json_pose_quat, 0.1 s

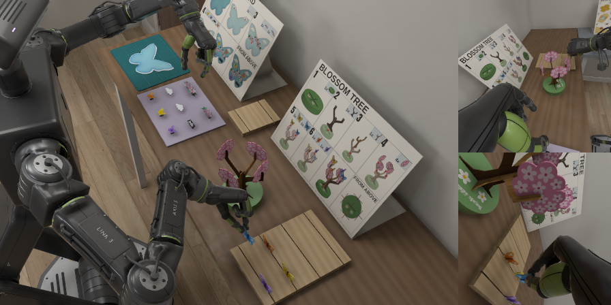R 448 -323 116, 20 -65 -73, 98 19 10, 0, tips 15 38 124, 17 51 125, 7 45 65, -10 41 58, -22 41 52. L 463 134 254, -37 -29 -88, -65 76 3, 29, tips 15 -17 124, 15 -77 126, 6 -43 74, -10 -40 66, -21 -39 59. Base. Camera 207 -916 1144, 21 62 -76, 94 -33 0
{"right": {"position": [0.448, -0.323, 0.116], "rotation": [0.308, 0.606, 0.706, -0.196], "gripper": 0.000, "thumb": [0.015, 0.038, 0.124], "index": [0.017, 0.051, 0.125], "middle": [0.007, 0.045, 0.065], "ring": [-0.010, 0.041, 0.058], "little": [-0.022, 0.041, 0.052]}, "left": {"position": [0.463, 0.134, 0.254], "rotation": [0.233, 0.341, -0.908, 0.071], "gripper": 0.029, "thumb": [0.015, -0.017, 0.124], "index": [0.015, -0.077, 0.126], "middle": [0.006, -0.043, 0.074], "ring": [-0.010, -0.040, 0.066], "little": [-0.021, -0.039, 0.059]}, "base": [0.000, 0.000, 0.000]}

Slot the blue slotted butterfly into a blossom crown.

{"right": {"position": [0.462, -0.300, 0.158], "rotation": [0.314, 0.581, 0.727, -0.185], "thumb": [0.015, 0.045, 0.122], "index": [0.018, 0.044, 0.123], "little": [-0.021, 0.041, 0.052]}, "left": {"position": [0.463, 0.135, 0.254]}}
